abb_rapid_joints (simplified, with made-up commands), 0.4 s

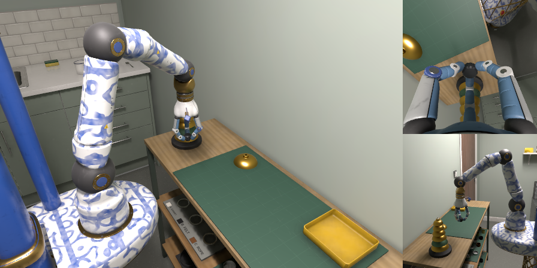R joints -4 12 15 112 -4 57 -100, 433 117 150, 0 0 -100, -51 86 0, 24, tips 0 -20 146, 17 10 146, -17 10 147. Torso joints 517. Base. Camera -52 -680 706, 49 71 -51, 81 -58 -3
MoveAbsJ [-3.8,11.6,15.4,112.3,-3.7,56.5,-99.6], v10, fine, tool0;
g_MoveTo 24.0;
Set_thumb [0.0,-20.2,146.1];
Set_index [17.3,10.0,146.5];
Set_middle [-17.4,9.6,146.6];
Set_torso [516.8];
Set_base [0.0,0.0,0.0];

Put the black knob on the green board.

MoveAbsJ [-3.1,12.3,11.7,121.3,-3.3,46.7,-85.7], v150, fine, tool0;
g_MoveTo 9.6;
Set_thumb [0.0,-7.2,140.2];
Set_index [0.9,1.3,137.6];
Set_middle [-0.9,-0.6,137.6];
Set_base [0.1,0.1,0.0];
